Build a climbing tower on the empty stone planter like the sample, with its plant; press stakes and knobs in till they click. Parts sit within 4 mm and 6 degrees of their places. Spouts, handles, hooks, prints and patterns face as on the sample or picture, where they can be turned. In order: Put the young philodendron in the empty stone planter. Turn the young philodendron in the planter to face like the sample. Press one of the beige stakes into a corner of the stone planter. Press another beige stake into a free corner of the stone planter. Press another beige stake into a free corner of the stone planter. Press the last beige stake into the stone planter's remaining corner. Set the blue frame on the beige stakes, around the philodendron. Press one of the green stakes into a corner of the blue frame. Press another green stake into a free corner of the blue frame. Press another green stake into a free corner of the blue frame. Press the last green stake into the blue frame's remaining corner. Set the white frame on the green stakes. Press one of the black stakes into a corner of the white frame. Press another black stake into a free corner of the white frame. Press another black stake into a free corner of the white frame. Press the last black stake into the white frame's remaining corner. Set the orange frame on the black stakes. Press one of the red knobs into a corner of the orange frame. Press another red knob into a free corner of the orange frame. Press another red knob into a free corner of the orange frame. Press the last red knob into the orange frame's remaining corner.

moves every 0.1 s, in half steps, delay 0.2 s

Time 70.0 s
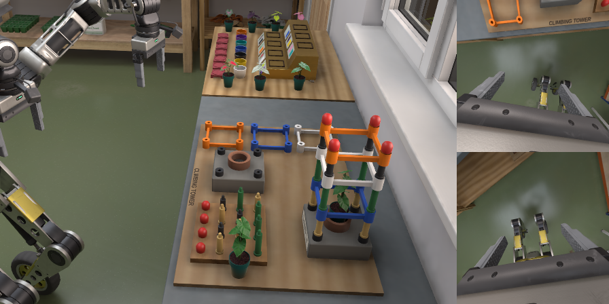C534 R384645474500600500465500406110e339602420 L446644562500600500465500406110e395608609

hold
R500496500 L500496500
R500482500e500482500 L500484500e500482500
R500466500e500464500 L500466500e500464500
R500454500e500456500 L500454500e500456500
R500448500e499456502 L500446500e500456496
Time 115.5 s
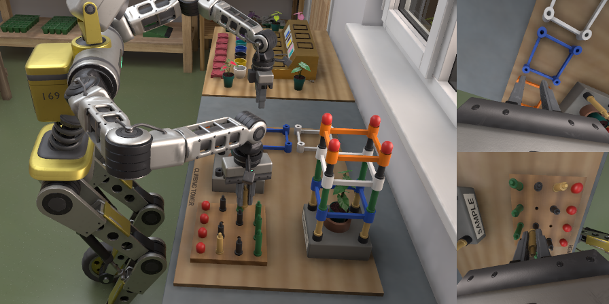C534 R514683473500600500402500478014e457619430 L530680591500600500515500401030e471605629

R529470602
R526486603
R525504600
R521530582
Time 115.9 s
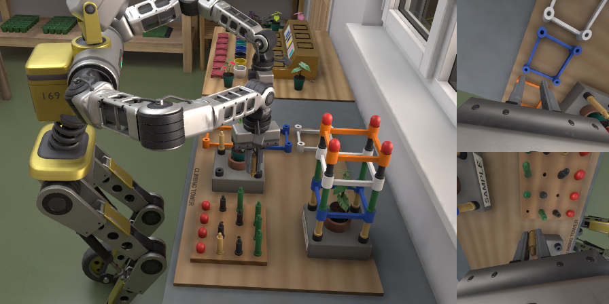C534 R520675495499600500402499478014e472611442 L530680591500600500515500401030e471605629

R516550557501500498500
R510552530e520510528
R504542511e511510514
R501522503
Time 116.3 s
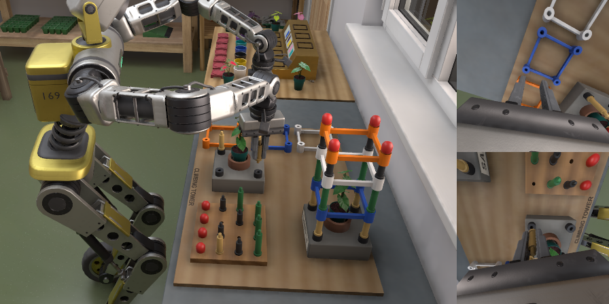C534 R525680513500600500402500478014e483612456 L530680591500600500515500401030e471605629

hold
hold
hold
hold
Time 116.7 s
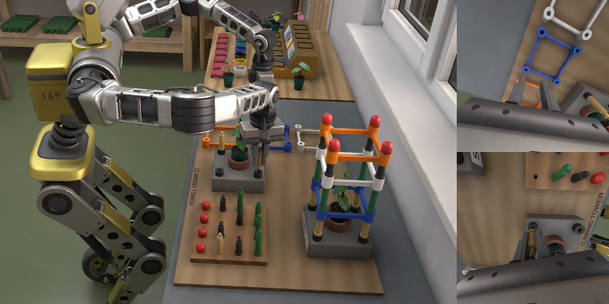C534 R525686514500600500402500478014e484614457 L530680591500600500515500401030e471605629

R499508497
R499516497
R499518497
R500518500
R500522500
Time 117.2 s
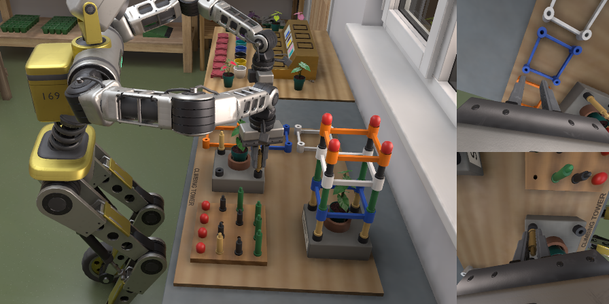C534 R525688514500600500402500478014e484614457 L530680591500600500515500401030e471605629

R500526500
R500526500
R499532497
R499534497
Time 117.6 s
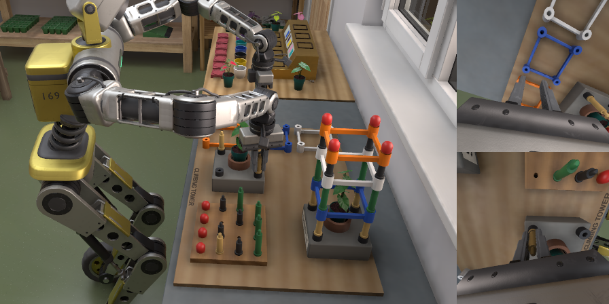C534 R525691514500600500402500478014e485616458 L530680591500600500515500401030e471605629

hold
hold
R499518497
R501504498
R500500500
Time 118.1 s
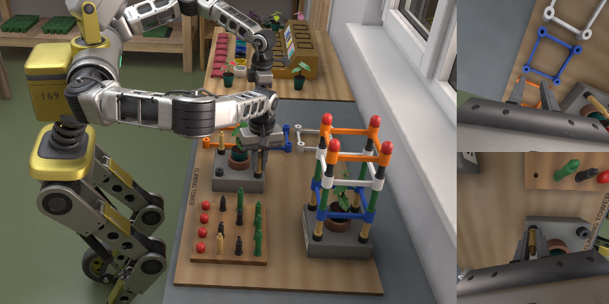C534 R525691514500600500402501478014e485616458 L529680591500600500515500401030e471605629

R500500500500500500516
hold
R500498500
hold
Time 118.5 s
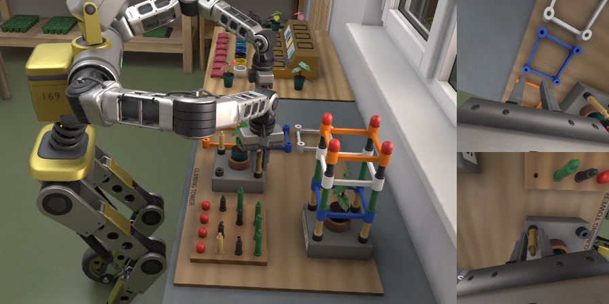C534 R525691514500600500402500478030e485616458 L530680591500600500515500401030e471605629

R500496500
R500478500
R499454497
R497428492499496497500
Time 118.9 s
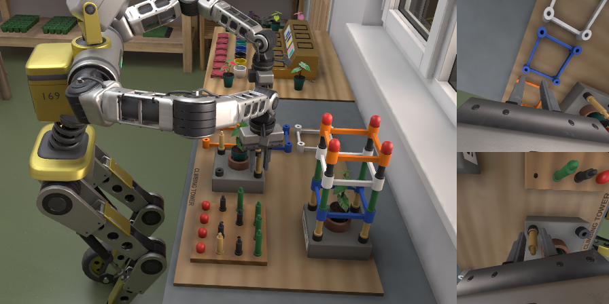C534 R525690514500600500402500478030e485616458 L530680591500600500515500401030e471605629

R493414483498490499500
R483428462500478500500e470470467
R477454444500468500500
R474478435499464502500
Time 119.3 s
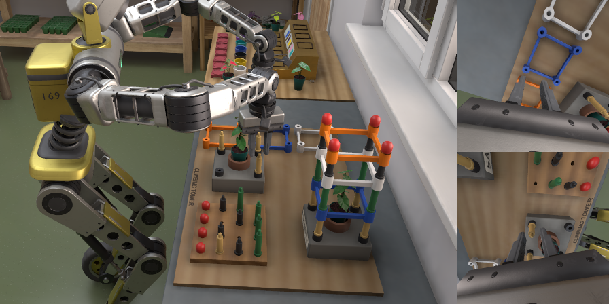C534 R524674511501600500404501473030e482610455 L530680591500600500515500401030e471605629

R474494435499462502500
R474506435500462500500
R474510435500462500500
R474512435499462502500
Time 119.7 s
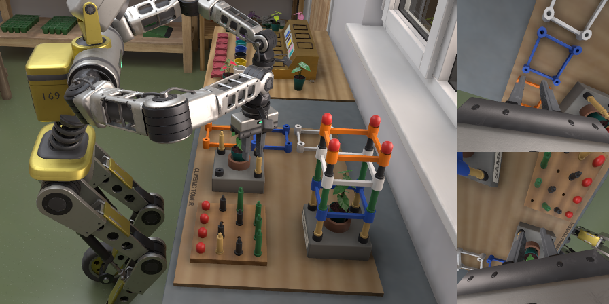C534 R518670497501600500415501447030e473610444 L530680591500600500515500401030e471605629

R475512434499462502500
R474514433500462500500
R473514435500462500500
R474512435497464501500
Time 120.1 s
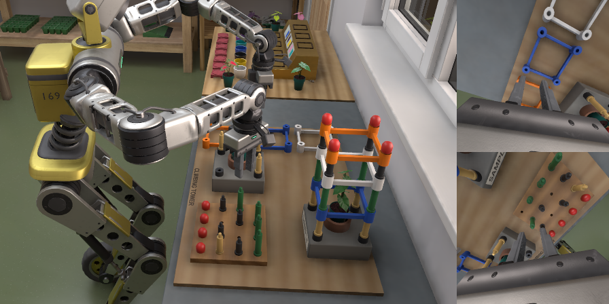C534 R512672483500600500434500425030e462615433 L530680591500600500515500401030e471605629

R474512435497464501500
R474514435500462500500
R474518435500462500500
R474526435500462500500
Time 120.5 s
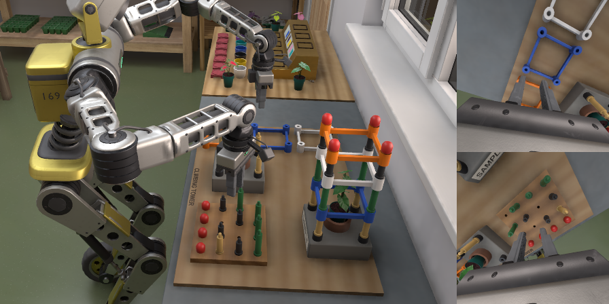C534 R506675469500600500457500410030e451620426 L530680591500600500515500401030e471605629

R474536435499462502500
R477558439498466499500
R481576450498472499500
R487582469500482500500
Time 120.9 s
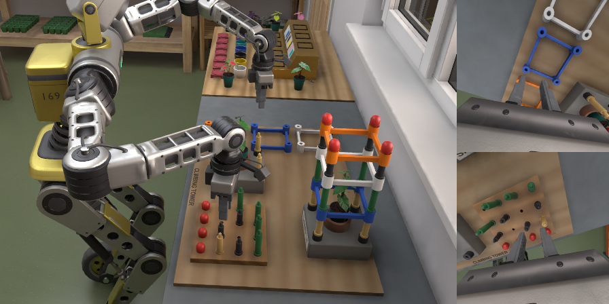C534 R501682455500600500484500401030e438626421 L530680591500600500515500401030e471605629

R496576487500492500500
R499560497
R500540500
R499520502
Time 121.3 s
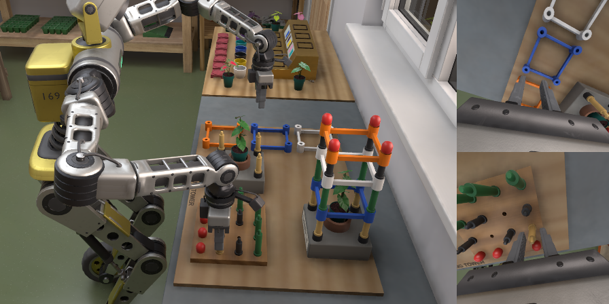C534 R498699449500600500495500400030e433629420 L530680591500600500515500401030e471605629

hold
R500500500
hold
R500500500500500500470
hold
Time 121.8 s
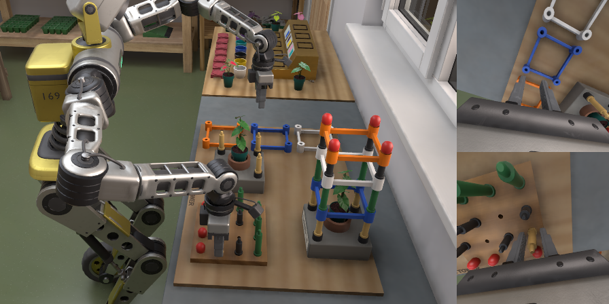C534 R498703449500600500495500400030e435629421 L530680591500600500515500401030e471605629

hold
hold
R500498500
R500480500
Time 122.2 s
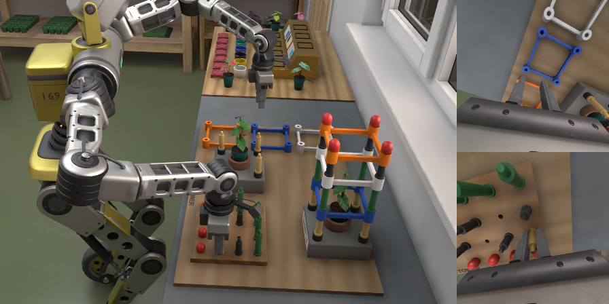C534 R498703449500600500495500400014e435629421 L530680591500600500515500401030e471605629

R501460503500498500500
R498440517500494500500
R494432535500488500500
R481438560499480502500
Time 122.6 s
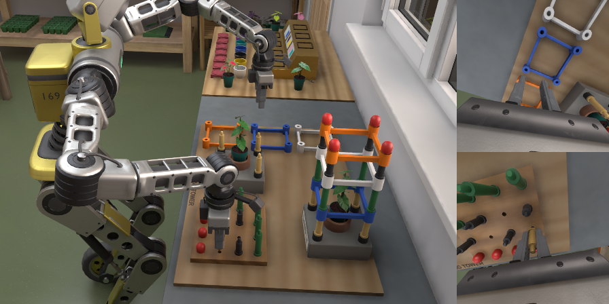C534 R498697450500600500496500400014e434629420 L530680591500600500515500401030e471605629

R469452583499472502500
R457470593500468500500
R448484593502468501500
R446494594502468501500e534482508 Le501500498
